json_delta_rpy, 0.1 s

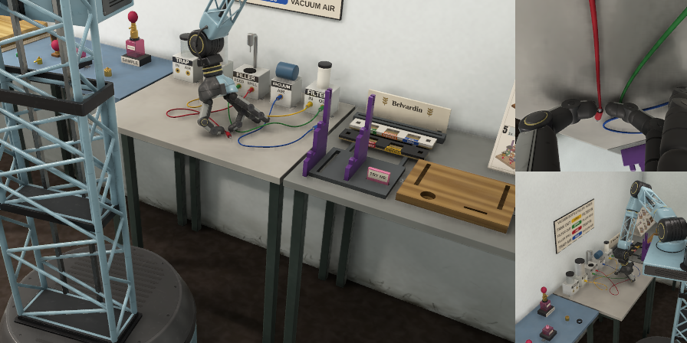R 342 -308 6, -20 -31 -93, 68 -73 10, 11, tips 0 -18 156, 30 118 163, 0 16 159, -30 124 158. Camera -1152 -865 830, 82 25 -52, 31 -95 3

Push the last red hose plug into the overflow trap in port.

{"arm": {"grip": 0.06, "thumb": {"thumb_x": 0.0, "thumb_y": 2.1, "thumb_z": 0.0}, "index": {"index_x": 0.0, "index_y": 3.3, "index_z": -2.4}, "middle": {"middle_x": 0.0, "middle_y": -5.6, "middle_z": 0.6}, "ring": {"ring_x": 0.0, "ring_y": -1.0, "ring_z": 0.3}}}
